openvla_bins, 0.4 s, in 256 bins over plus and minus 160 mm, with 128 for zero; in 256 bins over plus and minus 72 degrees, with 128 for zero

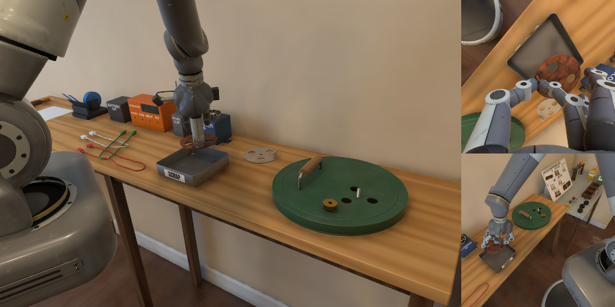R -88 -38 958, 4 79 61, -14 -60 79, 0, tips 0 -12 174, 30 94 177, 0 9 177, -30 98 176. Camera 1379, -8 -89 -44

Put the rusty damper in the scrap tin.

117 146 134 128 128 128 0 128 128 128 128 128 128 128 128 128 128 128 128
